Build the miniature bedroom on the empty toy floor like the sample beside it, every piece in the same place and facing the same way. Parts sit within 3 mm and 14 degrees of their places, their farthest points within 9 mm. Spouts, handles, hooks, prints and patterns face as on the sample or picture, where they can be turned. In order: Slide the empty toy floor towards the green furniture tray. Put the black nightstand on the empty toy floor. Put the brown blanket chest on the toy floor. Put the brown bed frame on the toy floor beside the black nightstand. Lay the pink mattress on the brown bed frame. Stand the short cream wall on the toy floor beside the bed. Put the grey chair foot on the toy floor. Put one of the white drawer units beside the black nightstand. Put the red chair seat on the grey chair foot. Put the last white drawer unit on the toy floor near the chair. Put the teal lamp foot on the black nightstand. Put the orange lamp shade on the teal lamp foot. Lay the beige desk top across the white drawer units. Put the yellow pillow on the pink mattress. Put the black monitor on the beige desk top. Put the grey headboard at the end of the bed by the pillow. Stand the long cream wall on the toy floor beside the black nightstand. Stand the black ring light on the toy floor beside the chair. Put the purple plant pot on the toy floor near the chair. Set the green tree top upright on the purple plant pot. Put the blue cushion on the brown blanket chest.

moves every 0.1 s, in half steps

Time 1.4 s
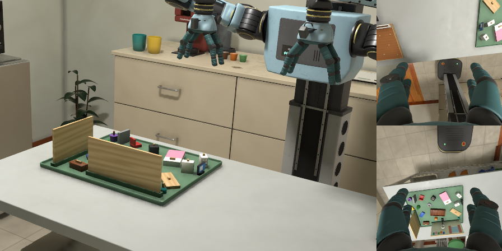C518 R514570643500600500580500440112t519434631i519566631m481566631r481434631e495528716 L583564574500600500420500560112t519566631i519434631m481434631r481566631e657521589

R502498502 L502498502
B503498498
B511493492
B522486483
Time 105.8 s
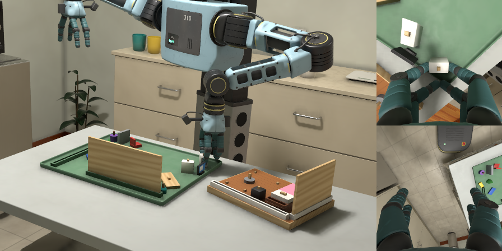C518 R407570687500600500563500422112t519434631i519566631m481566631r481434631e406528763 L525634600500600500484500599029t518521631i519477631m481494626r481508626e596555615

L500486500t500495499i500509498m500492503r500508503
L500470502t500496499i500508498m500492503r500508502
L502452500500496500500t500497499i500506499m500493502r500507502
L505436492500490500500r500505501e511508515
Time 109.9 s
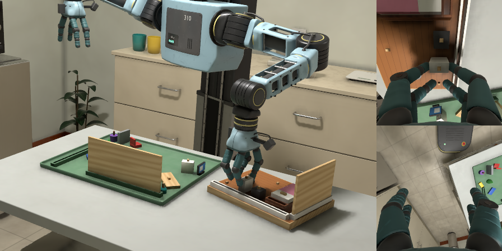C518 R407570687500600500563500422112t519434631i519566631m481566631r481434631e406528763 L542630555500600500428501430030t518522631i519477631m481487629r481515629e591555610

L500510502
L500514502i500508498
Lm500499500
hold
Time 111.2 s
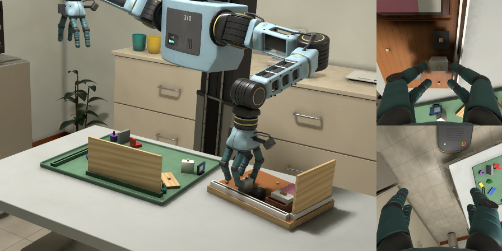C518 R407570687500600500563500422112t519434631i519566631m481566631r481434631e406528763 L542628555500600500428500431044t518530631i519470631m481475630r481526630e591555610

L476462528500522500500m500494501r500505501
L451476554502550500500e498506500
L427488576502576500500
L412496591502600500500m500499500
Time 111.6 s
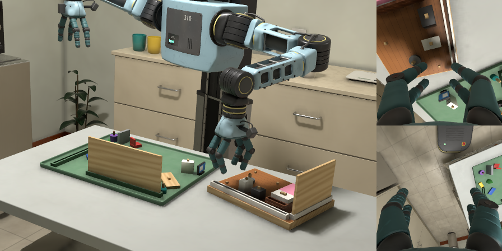C518 R407570687500600500563500422112t519434631i519566631m481566631r481434631e406528763 L533624564501600500410501456044t518530631i519470631m481471631r481529631e592555611

L408500597502614500500
L408500597502622500500
L412500593504624500500
L416500589504624500500
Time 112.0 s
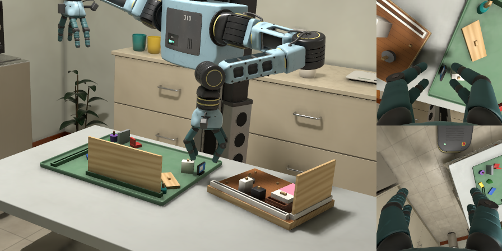C518 R407570687500600500563500422112t519434631i519566631m481566631r481434631e406528763 L518624579502600500403502524044t518530631i519470631m481471631r481529631e588553607

L421500588504624500500
L421498586504624500500
L421500584502624500500
Re500500498 L421500584502624500500e419476459
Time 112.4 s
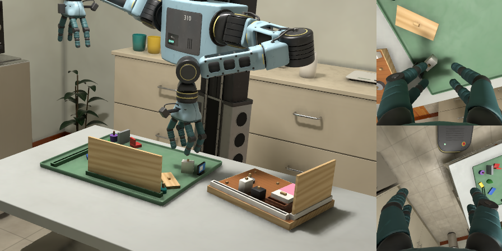C518 R407570687500600500563500422112t519434631i519566631m481566631r481434631e406528763 L504625593503600500444502583044t518530631i519470631m481471631r481529631e578551600

L421500584502624500500
L421498584502622498500
L419498588502622498500
L412500591502622498500
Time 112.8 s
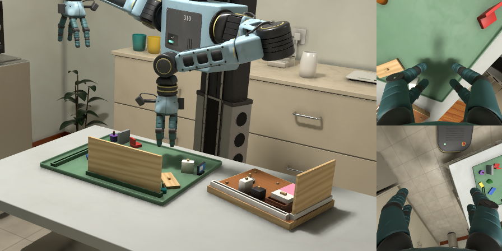C518 R406570687500600500563500422112t519434631i519566631m481566631r481434631e406527763 L492624606504600499504501600044t518530631i519470631m481471631r481529631e562546594

L410500597502622498500e365478485
L406506599502616500500
L410512597500604500500
L429520576502578500500
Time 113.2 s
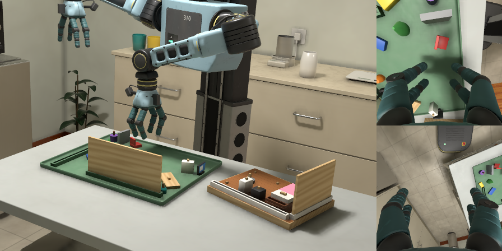C518 R406570687500600500563500422112t519434631i519566631m481566631r481434631e406527763 L476625621504600496567500574044t518530631i519470631m481471631r481529631e539543592

L456524551502550502500
L478522526502524502500
L493514511
L498506504
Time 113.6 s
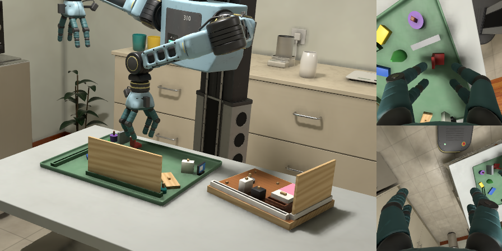C518 R406570687500600500563500422112t519434631i519566631m481566631r481434631e406527763 L470629628503600496582500557044t518530631i519470631m481471631r481529631e529545594

hold
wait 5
L502500500
L504500500
hold
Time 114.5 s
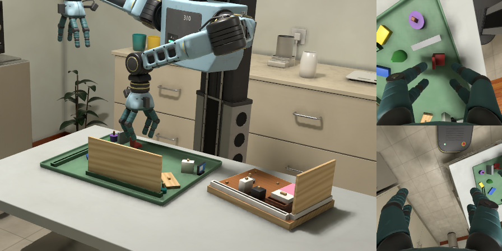C518 R406570687500600500563500422112t519434631i519566631m481566631r481434631e406527763 L470629628502600496582500557044t518530631i519470631m481471631r481529631e529545593

L504500500
hold
hold
L502520500t500497499i500504499m500503499r500496499
L500540498t500493499i500511498m500510499r500489498
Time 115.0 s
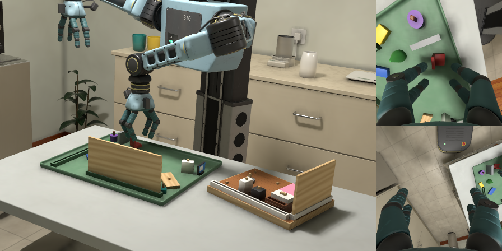C518 R406570687500600500563500422112t519434631i519566631m481566631r481434631e406527763 L470631628503600496582500558040t518528631i519472631m481472630r481528631e529545593

L502552498t500497499i500504499m500504499r500496499
L502546498t500493499i500511498m500511498r500489498
L502530500500498500500t500502501i500497501m500497501r500504501
Lt500502501
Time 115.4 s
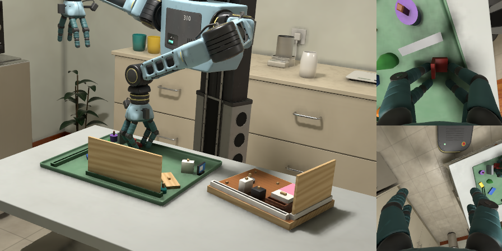C518 R406570687500600500563500422112t519434631i519566631m481566631r481434631e406527763 L470638627503600496582500558029t518523630i519478630m481478630r481522630e527549594

hold
Lt500504501i500496501
Li500496501
Lt500504501i500495501
L504504502t500505501i500495501
L504504504i500495501
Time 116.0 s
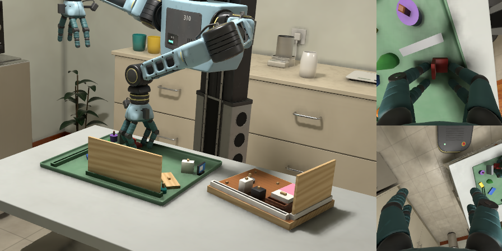C518 R406570687500600500563500422112t519434631i519566631m481566631r481434631e406527763 L470638627503600497581500558034t518525631i519475631m481474631r481526631e527549594

Lt501505501i500495501
L504504504
hold
Lt500504501i500496501
hold
Lt500497501i500503501m500505500r500495500
Lt500496500i500504500
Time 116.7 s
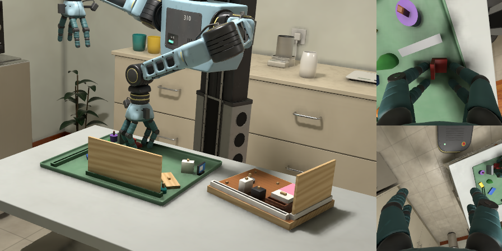C518 R406570687500600500563500422112t519434631i519566631m481566631r481434631e406527763 L470638628502600497581500558037t519527631i519473631m481474631r481526631e528549594

Lt500495500i500505500m500505500r500495500
Lt500494500i500506500m500505500r500495500
Lt500494500m500504500r500495500
Lt500494500i500506500
